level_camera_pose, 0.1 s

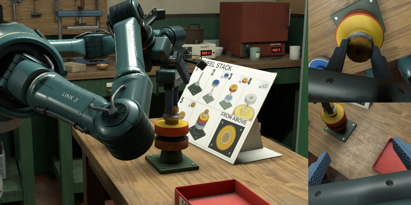R 21 209 1177, 38 73 56, 88 -10 -47, 110. L 51 341 1414, 0 100 0, -31 0 -95, 40. Base. Camera 513, 0 22 98, 100 0 0
R505552544538573556588490453110 L513585604500600500469500405040 B500500500

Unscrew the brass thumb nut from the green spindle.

L513585604500600501518501402030
